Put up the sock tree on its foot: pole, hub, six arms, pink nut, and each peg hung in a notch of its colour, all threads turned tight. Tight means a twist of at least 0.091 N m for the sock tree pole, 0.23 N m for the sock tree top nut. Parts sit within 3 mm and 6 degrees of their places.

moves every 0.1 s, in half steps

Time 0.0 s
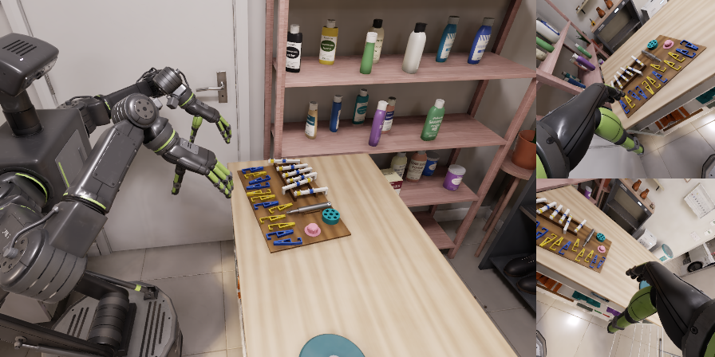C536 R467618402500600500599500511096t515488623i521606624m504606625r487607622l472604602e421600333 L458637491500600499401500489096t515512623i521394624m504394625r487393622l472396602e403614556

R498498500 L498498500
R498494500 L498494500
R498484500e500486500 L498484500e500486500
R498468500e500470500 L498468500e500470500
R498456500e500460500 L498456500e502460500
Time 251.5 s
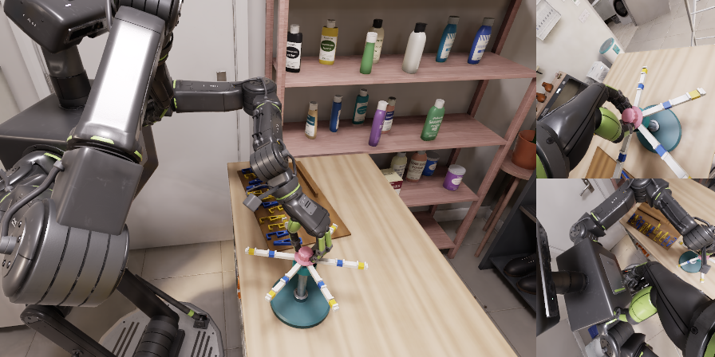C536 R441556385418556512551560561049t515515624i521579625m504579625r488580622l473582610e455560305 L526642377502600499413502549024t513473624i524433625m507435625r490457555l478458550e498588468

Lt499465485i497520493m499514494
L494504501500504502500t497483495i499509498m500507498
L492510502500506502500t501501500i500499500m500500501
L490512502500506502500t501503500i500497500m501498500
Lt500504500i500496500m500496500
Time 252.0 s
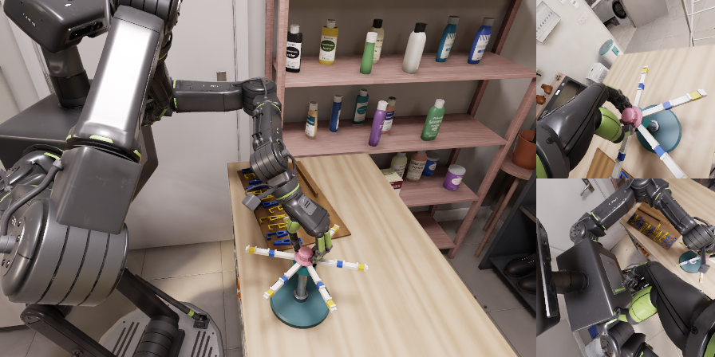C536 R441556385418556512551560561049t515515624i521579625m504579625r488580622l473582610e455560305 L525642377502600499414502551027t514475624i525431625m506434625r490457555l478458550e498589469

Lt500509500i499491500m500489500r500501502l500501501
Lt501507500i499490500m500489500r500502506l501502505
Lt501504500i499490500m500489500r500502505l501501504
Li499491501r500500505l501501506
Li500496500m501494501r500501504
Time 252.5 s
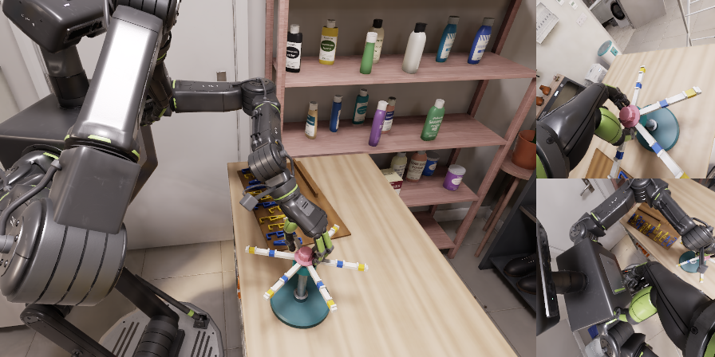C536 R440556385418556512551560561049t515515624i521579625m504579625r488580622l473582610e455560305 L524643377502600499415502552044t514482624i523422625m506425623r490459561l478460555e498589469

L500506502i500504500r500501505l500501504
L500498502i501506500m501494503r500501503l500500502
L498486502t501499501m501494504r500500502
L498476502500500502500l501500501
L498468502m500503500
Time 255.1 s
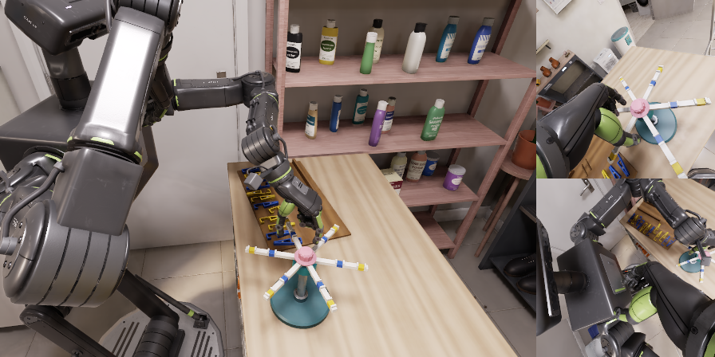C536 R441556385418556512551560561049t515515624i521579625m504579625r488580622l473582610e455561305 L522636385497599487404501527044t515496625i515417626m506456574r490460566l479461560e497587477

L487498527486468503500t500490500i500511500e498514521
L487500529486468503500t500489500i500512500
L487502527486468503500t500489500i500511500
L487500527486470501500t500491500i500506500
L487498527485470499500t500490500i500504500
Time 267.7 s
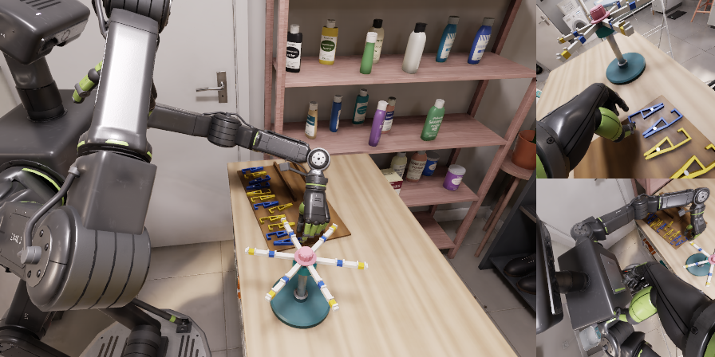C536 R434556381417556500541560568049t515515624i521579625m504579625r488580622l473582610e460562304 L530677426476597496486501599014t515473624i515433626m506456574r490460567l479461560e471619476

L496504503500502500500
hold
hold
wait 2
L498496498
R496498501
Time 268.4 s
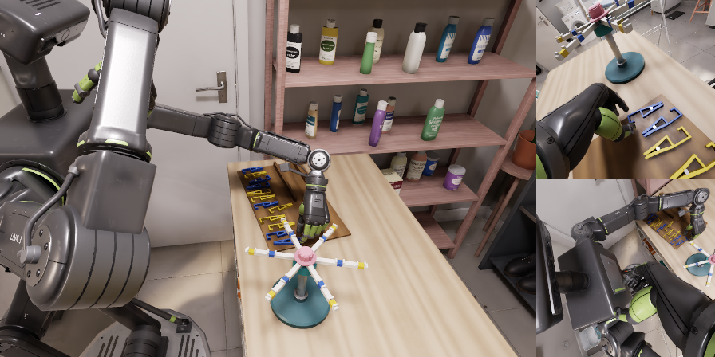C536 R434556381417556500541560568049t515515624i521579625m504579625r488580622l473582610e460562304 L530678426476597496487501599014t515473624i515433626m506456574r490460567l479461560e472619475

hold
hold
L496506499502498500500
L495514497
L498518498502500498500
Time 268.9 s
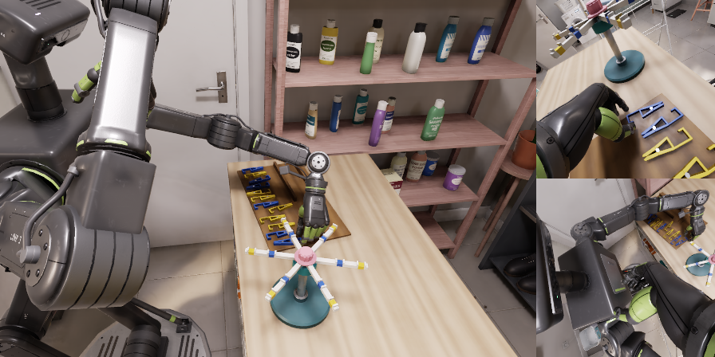C536 R434556381417556500541560568049t515515624i521579625m504579625r488580622l473582610e460562304 L530680425476597497486500599014t515473624i515433626m506456574r490460567l479461560e472619474

L498516500
L496508503
hold
L496500501
hold
Lt500496501i500505500
hold
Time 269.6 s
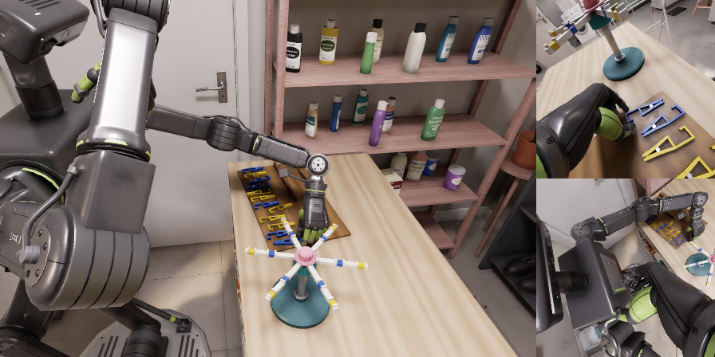C536 R434556381417556500541560568049t515515624i521579625m504579625r488580622l473582610e460562304 L530682425477597497486499599013t515473624i515433626m506456574r490460567l479461560e471620473

Lt500495500i500505500
Lt500493500i500506500
Lt500493499i500506500
Lt500497499i500502499
Lt500493498i501506498m500500499r500500499l500500499
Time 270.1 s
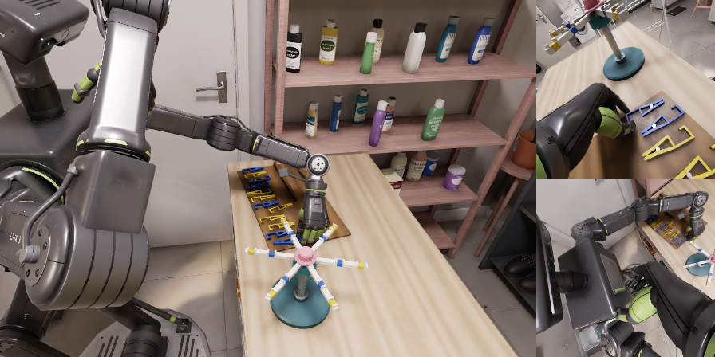C536 R434556381417556500541560568049t515515624i521579625m504579625r488580622l473582610e460562304 L530682425477597498486499599008t515471625i515439626m506456574r490460567l479461560e471620473

Lt501488496i502509496m500500497r500500497l500500497
L496498499t501486496i502511496
L496486499m500500497r500500497
L496468501498502498500t500489497i501510497m500500497r500500497l501499497
L493440503493514493500t500493498i501506498m500500497r500500497
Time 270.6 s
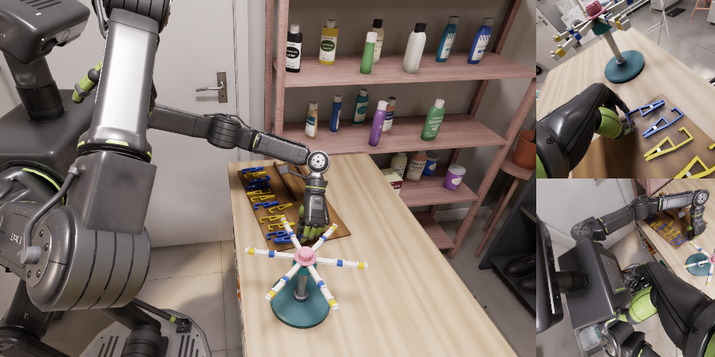C536 R434556381417556500541560568049t515515624i521579625m504579625r488580622l473582610e460562304 L530678425477597497488501599007t515469624i516439625m506456570r490460562l479460556e471620475

L487420507485526485500t500494499i501505499m500500497r500500497
L477408509477536476500m500500497r500499498l500499498e494480552
L469408508472544471500t501493498i501507498e488482553
L464412503469546467500t501492498i501509498m500500498r500499498
L463420497469546465500t501490497i501510497m500499498l500499499
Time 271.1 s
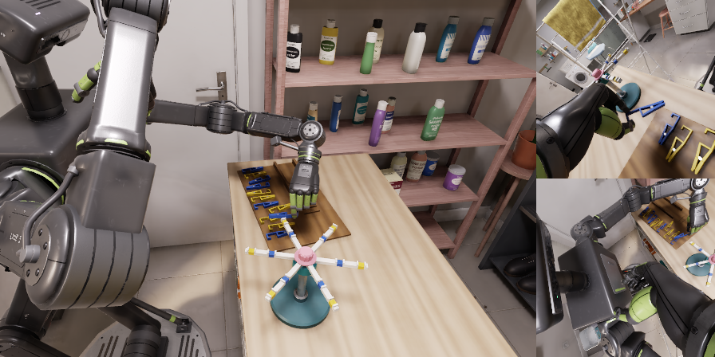C536 R434556381417556500541560568049t515515624i521579625m504579625r488580622l473582610e460562304 L524654426499597478529522593007t515469624i516439626m507456566r490459559l479459553e468615489

L459430490470544463500t501489497i501511497m500499498r500499498l500499498
L459436479468542461500t501488497i501512496m500499498
L462442471468540459500i502512496m500500498r499499498
L462450461470538459500
L464458450469536457500r499499499e496514499
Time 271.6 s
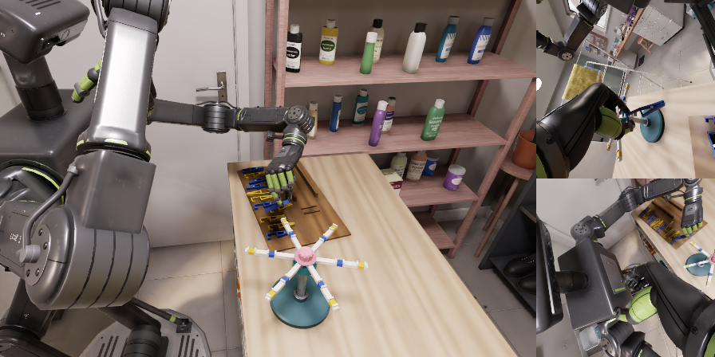C536 R434556381417556500541560568049t515515624i521579625m504579625r488580622l473582610e460562304 L515638418519584450567526569007t515469625i516439625m507455563r490458557l478458551e463619496

L468466441469536455500
L474478430469534455500
L483496422469530455500
L494522430472526459500t502489497i501510497r500499499
L506542446477522464500t502490497i501509497
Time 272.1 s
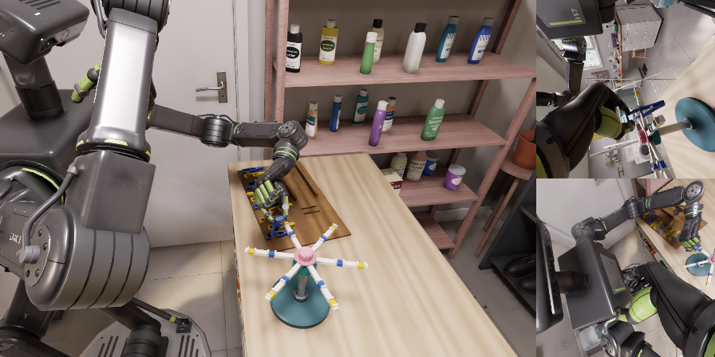C536 R434556381417556500541560568049t515515624i521579625m504579625r488580622l473582610e460562304 L510635399529555422592507539007t515469625i516439625m507455563r490457556l478458551e463627488

L511542471486514478500t502491498i501508498
L509532492494506491500t501494499i501505499m500500501r500500501
L504516501499500496500t500494499m500500502r500501502l500501501
Li501506498m500501503l500501502
L496498503r500501502
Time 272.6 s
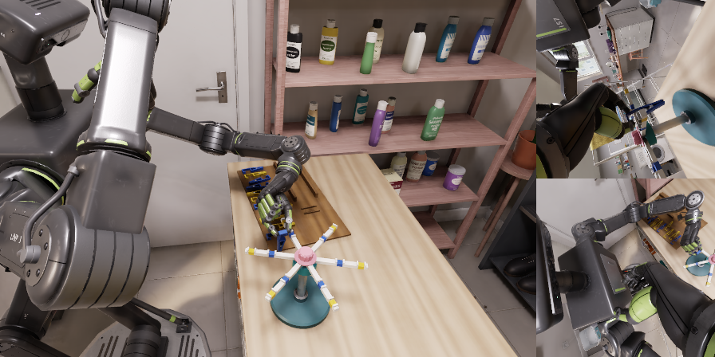C536 R434556381417556500541560568049t515515624i521579625m504579625r488580622l473582610e460562304 L513642394530546416594500533008t516469625i516438626m507456565r490458558l478459552e463631483

hold
hold
hold
L505500503
L511500506
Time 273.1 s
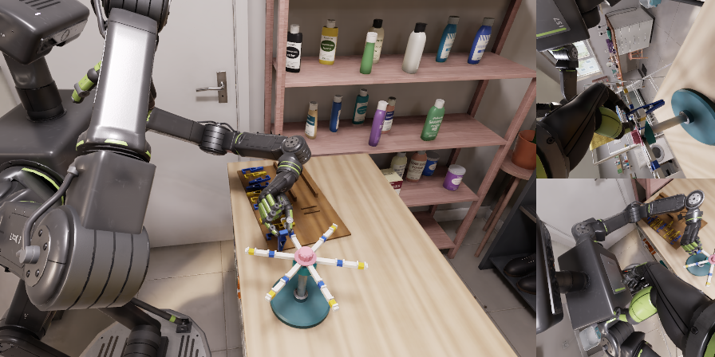C536 R434556381417556500541560568049t515515624i521579625m504579625r488580622l473582610e460562304 L513642395530546416594500533007t516470625i516439626m507456566r490458559l478459553e463631483

L516498507
L516498509e509486496
L518496509
L518498507
L509500504
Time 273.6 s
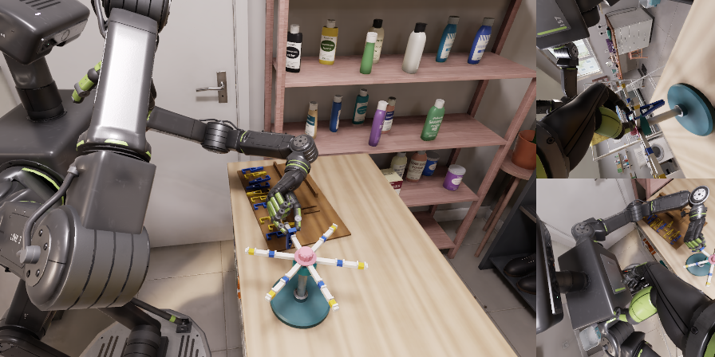C536 R434556381417556500541560568049t515515624i521579625m504579625r488580622l473582610e460562304 L519642397530546416594500533007t515470625i516439626m507456566r490458559l478459553e466628481

L501504504
L496510503
L496516503
L498510500
hold
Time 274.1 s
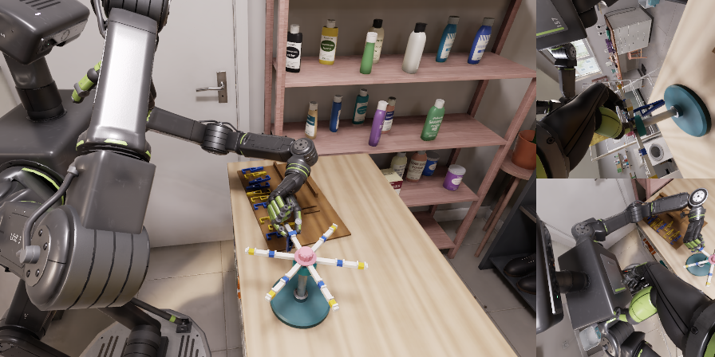C536 R434556381417556500541560568049t515515624i521579625m504579625r488580622l473582610e460562304 L519645397530546416594500533007t515470625i516439626m507456566r490458559l478459553e465629481

hold
hold
L492498502500496500500
L490498500498492502500
hold
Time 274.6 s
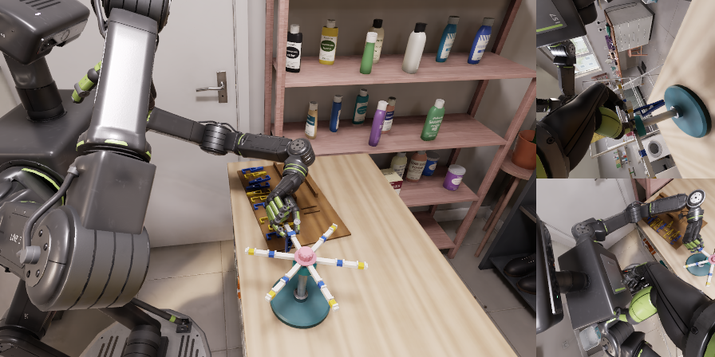C536 R434556381417556500541560568049t515515624i521579625m504579625r488580622l473582610e460562304 L518645397532546417593501537007t515470625i516439625m507456566r490458559l478459553e464630483

L496498501500498500500
L498498500
hold
hold
Lt501495499i500504499m500500501
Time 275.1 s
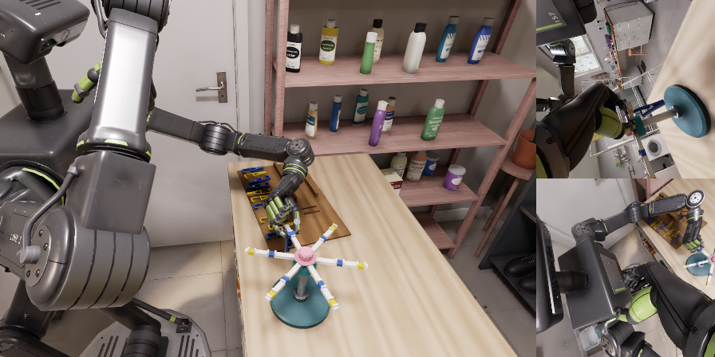C536 R434556381417556500541560568049t515515624i521579625m504579625r488580622l473582610e460562304 L518645397533546418593501537007t515470625i516439625m507456566r490458559l478459553e464631483

Lt500498500i500501500
Lt500501500i500499500m500500499
Lt500503500i500497500m500500499
Lt500505500i500495500
hold
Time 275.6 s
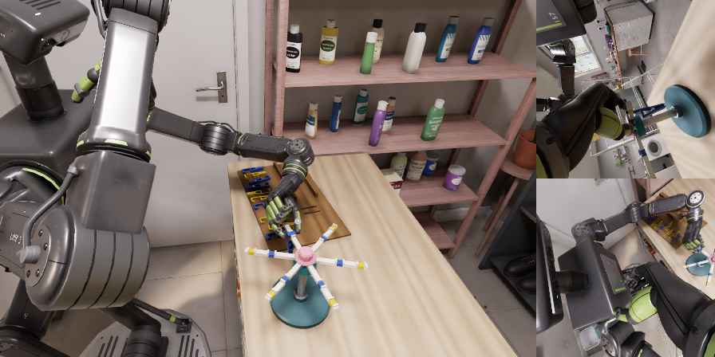C536 R434556381417556500541560568049t515515624i521579625m504579625r488580622l473582610e460562304 L518645397533546418593501537012t515473625i516436626m507456566r490458559l478459553e464631483

Lt500502500m500500502r500500502l500500502
Lm500500506l501502503
Lt500499499
Li499500499m499500505r500500502l500500502
Li499500500r500500502l500500502
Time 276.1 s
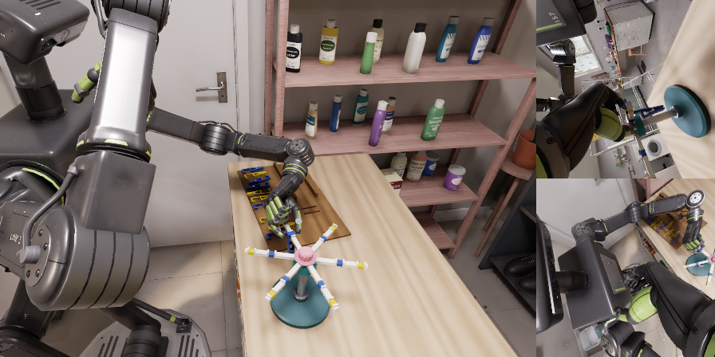C536 R434556381417556500541560568049t515515624i521579625m504579625r488580622l473582610e460562304 L518645397533546418593501537014t515474624i515433625m506457572r490458562l478460556e464631483

Lm500500502
L498494500m500500502r500500502l501501503
L498482502r500500502l501500502
L495470507500496500500
L485466529506486499500r500501501
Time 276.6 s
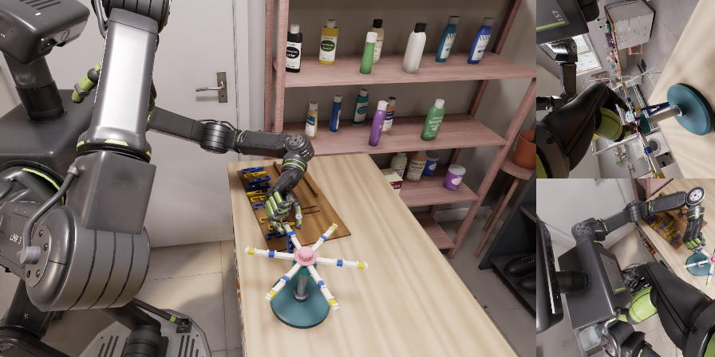C536 R434556381417556500541560568049t515515624i521579625m504579625r488580622l473582610e460562304 L518642397534546418592501538014t515474624i515432626m506457574r490458564l479461559e464630484

L474470554512474498500r500501501
L464492574515458495500e439498604
L459520583518448490500r500501501e418496614
L458538579517442491500
L463546570513438495500
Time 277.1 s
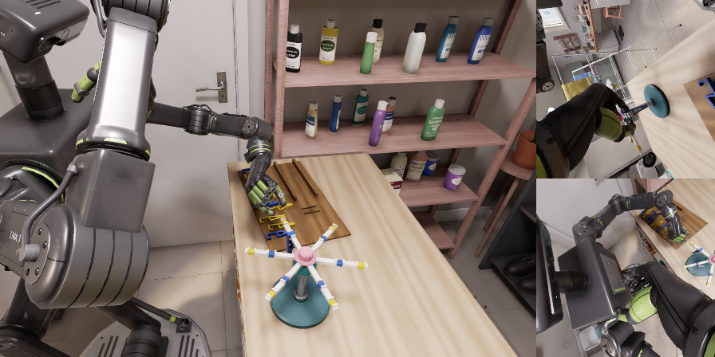C536 R433556381417556500541560568049t515515624i521579625m504579625r488580622l473582610e460562304 L510645420569554451564487576014t515474624i515432626m506457574r490460566l479461559e445629511

L469548559506438499500
L471548552498438502500
L475552550493438507500
L477552547488438512500
L481556547487438515500e431556491
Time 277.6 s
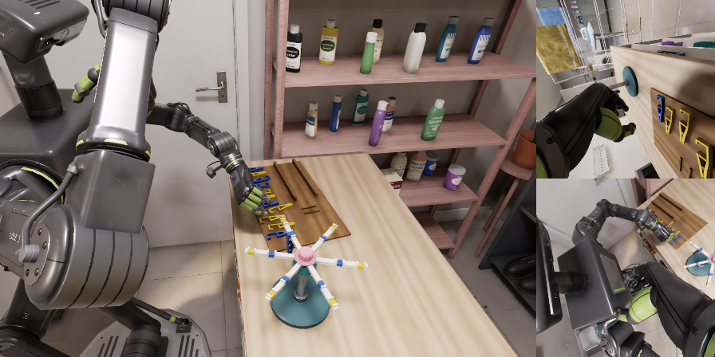C536 R434556381417556500541561568049t515515624i521579625m504579625r488580622l473582610e460562304 L503660436580559494512494599014t515474624i515432626m506457574r490460566l479461559e425631522

L483560546489438514500
L485564540490444512500
L488562533494454509500
L494552522497472507500
L498536509500486502500
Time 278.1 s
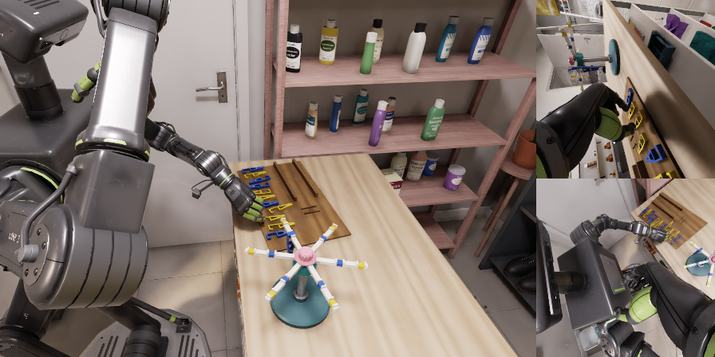C536 R434556381417556500541560568049t515515624i521579625m504579625r488580622l473582610e460562304 L500676446571567520472501596014t515474624i515432626m506457574r490460566l479461559e409646515

L498518502
hold
hold
hold
L498506498498500500500
L498516498
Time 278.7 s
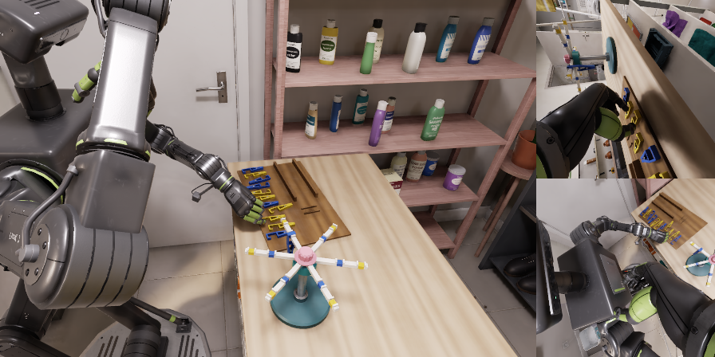C536 R434556381417556500541561568049t515515624i521579625m504579625r488580622l473582610e460562304 L500678446571567521471500596014t515474624i515432626m506457574r490460566l479461559e407648513

L498520498
L500516500
L500508500
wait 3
Li500501499
hold
L498500500
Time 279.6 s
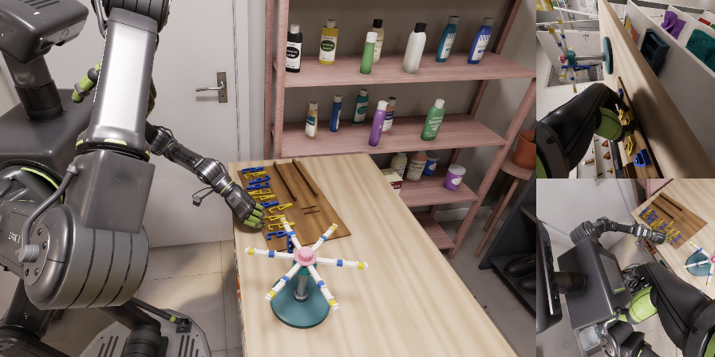C536 R434556381417556500541560568049t515515624i521579625m504579625r488580622l473582610e460562304 L500682446571567521471501596014t515474624i515433625m506457574r490460566l479461559e407649512

hold
Lt500499500
Lt501495499i501504499m500500499r500500499l500500499
Lm500500497r500500497l500500497
hold
Lt500497500i500503500m500500497r500500497
L500490500498500500500t500496499i500504499m500500497r500500497l501499498
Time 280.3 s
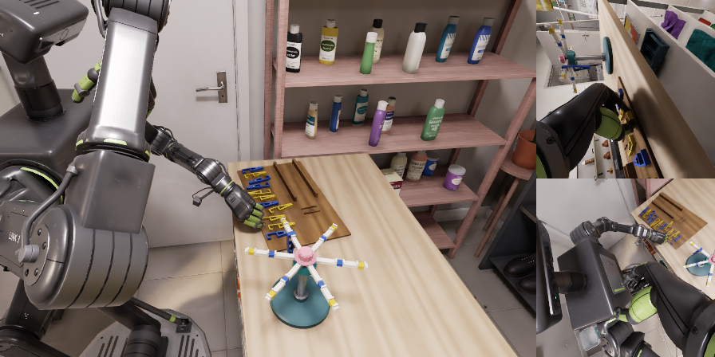C536 R434556381417556500541560568049t515515624i521579625m504579625r488580622l473582610e460562304 L500682446571567521471501596009t515470623i516436624m506457571r490460563l479461557e406649512

L500474500t500495499i500505499m500500497l501499498
L515452501491496508500t500499500i500501500m500500497r500500497l500499498
L537430501476492521500t500499500i500502500m500500497r500499498l500500498
L550424496461490528500t500498500l500500499
L555432489447490531500r500498499e559482499
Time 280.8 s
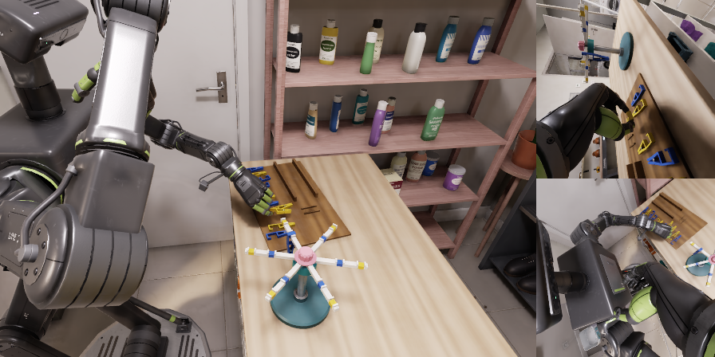C536 R434556381417556500541560568049t515515624i521579625m504579625r488580622l473582610e460562304 L507670446560579511465513593008t515470624i515437625m506456567r490460559l479460554e417644515

L553440481439494532500t500497500i500503500e553490490
L550444472437498535500t500496499
L550446466440500538500m500500501
L553448459445502543500t500496499i500505499
L556448450457504551500i501505499
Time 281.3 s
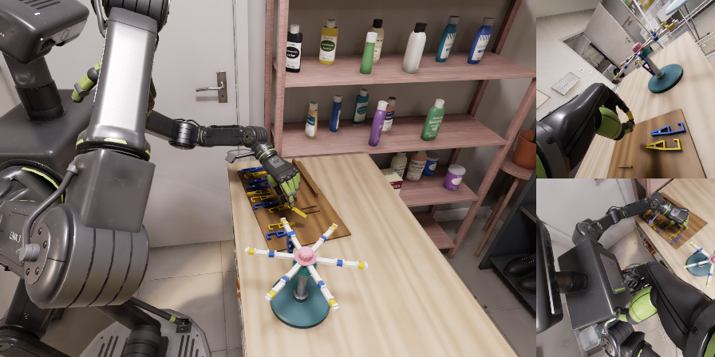C536 R434556381417556499541561568049t515515624i521579625m504579625r488580622l473582610e460562305 L521655436528589464452546575007t515469624i515437625m506457567r490458559l479460554e434642508

L556448440471502563500
L556448430489498567500t500495499i501506498m500499500
L556450424503494569500t501493499i501507498m500499499l500499499
L554454422510488561500t501492498i501508498m500499498r499499499
L550460423508484551500t501491498i501508498m500500497r499499498l500499498
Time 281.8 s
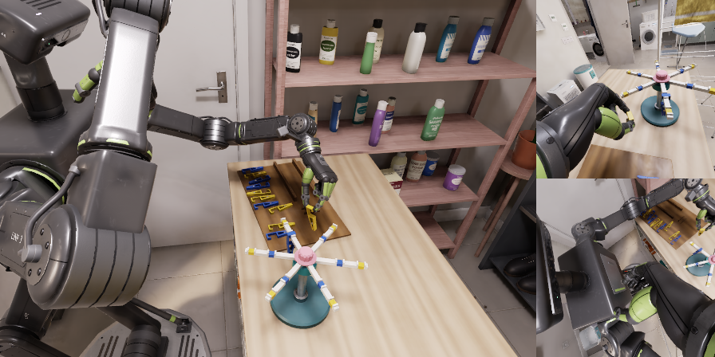C536 R434556381417556499541561568049t515515624i521579625m504579625r488580622l473582610e460562305 L535642416474586455429515569007t515469624i516438625m507456566r490458559l478459553e465626485

L540478435503486536500t501490497i501510497m500500497
L526500458498490519500t501490497r500499498
L515510483t501492498i501509498m500499499l500500499
L504506497t501493498i501507498
L498500502t501497499i501504499m500500501
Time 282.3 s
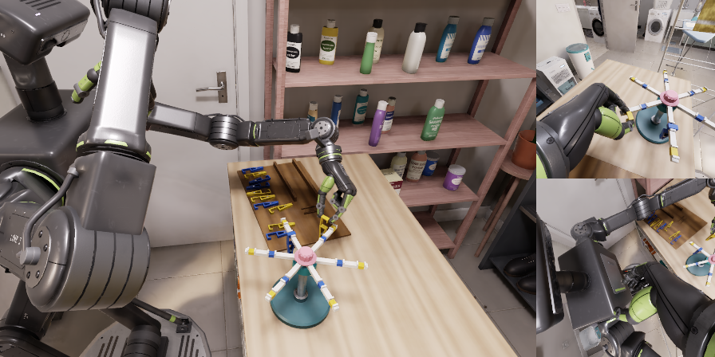C536 R434556380417556500541560568049t515515624i521579625m504579625r488580622l473582610e460562304 L542641406462580453423501563007t515468624i515438625m507455563r490457556l478458551e473618472

L496498503500500500500t500497499m500501502r500501501l501500501
Lt500496499m500501503r500501502l501501502
hold
L498498500
L498498500500498498500
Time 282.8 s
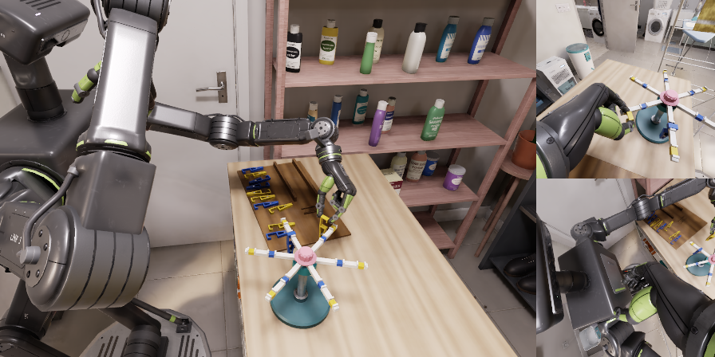C536 R434556381417556500541560568049t515515624i521579625m504579625r488580622l473582610e460562304 L542641406462580453423500563007t515469624i516437625m507456566r490458558l479459553e473618471

L502502498497496496500
L506506497495492495500m500500501r500501501l500500501
L511504492
L514498489
L514494487
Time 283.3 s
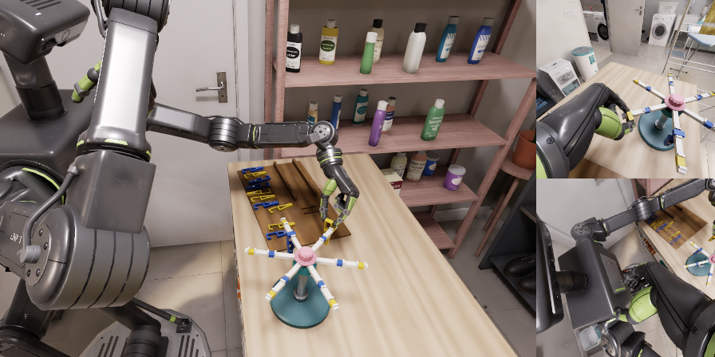C536 R434556381417556500541560568049t515515624i521579625m504579625r488580622l473582610e460562304 L545642404466580450420504560007t515469624i516437625m507456566r490459559l478460554e473619470

L512498489
L507500493
L500504500
L496510503
L496516503
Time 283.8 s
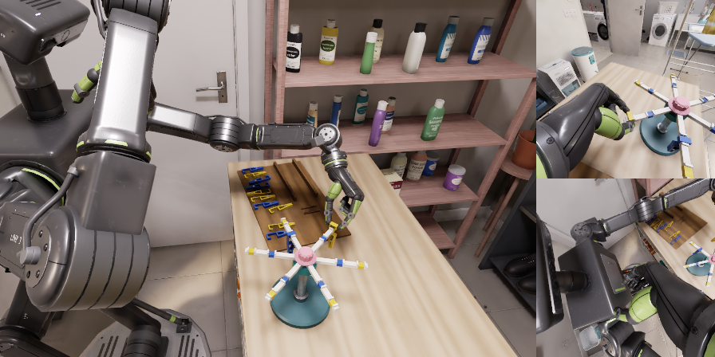C536 R434556380417556500541560568049t515515624i521579625m504579625r488580622l473582610e460562304 L547643402466580450420504560007t515469624i516437625m507456567r490459559l478460554e474617466

L496510501
L496502501
hold
hold
hold
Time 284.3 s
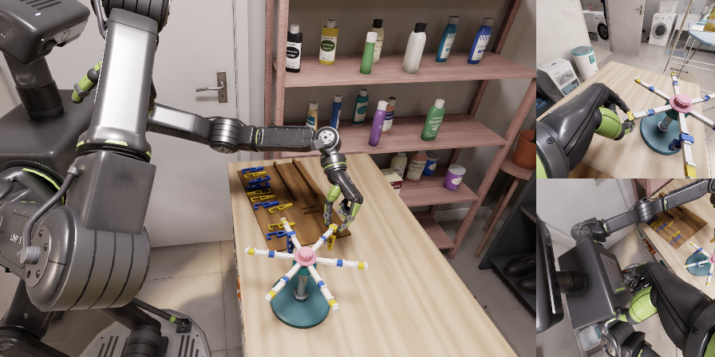C536 R434556381417556500541560568049t515515624i521579625m504579625r488580622l473582610e460562304 L547645402466580450420504560007t515469624i516437625m507456567r490459559l478460554e473618466

hold
hold
L496496503
hold
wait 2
Lt501498500i500502500
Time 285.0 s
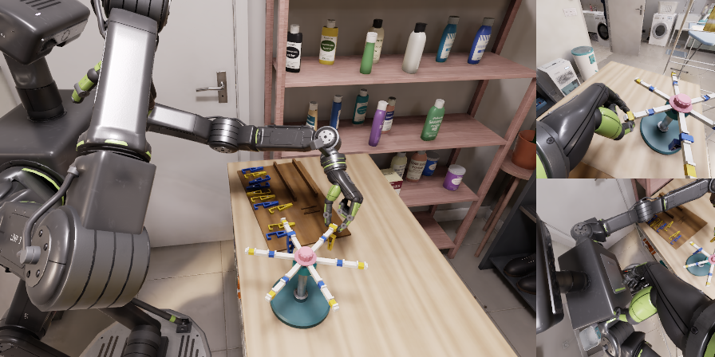C536 R434556381417556500541560568049t515515624i521579625m504579625r488580622l473582610e460562304 L547645402466580450420504560007t515469624i516437625m507456567r490459559l478460554e473618467

Lt501500500i500501500
Lt500502500i500498500
Lt500503500i500497500
hold
Li500498500m500500501r500500501l500500501
